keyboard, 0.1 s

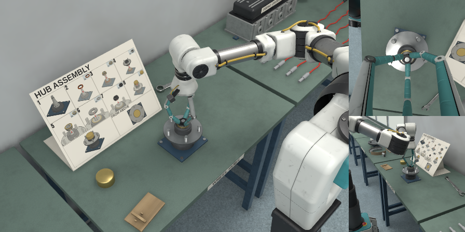R 30 925 873, 0 100 0, -49 0 87, 18, tips 0 -16 198, 15 5 199, -11 9 199. Base. Camera 1043, 0 72 70, 100 0 0

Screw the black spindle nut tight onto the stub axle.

> z9
